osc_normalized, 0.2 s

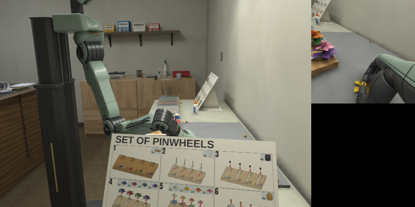R 539 -201 19, -8 34 -94, 92 39 6, 2, tips 22 40 128, 24 69 130, 8 52 88, -13 49 78. Base. Camera 476 -1281 498, -5 97 -22, 100 5 -2

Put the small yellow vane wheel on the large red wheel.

[0.002, 0.020, 0.072, 0.000, 0.000, 0.000, 1.00, 0.003, 0.013, -0.003, 0.002, -0.007, -0.003, 0.000, 0.000, -0.006, 0.000, -0.001, -0.008, 0.000, 0.000, 0.000]
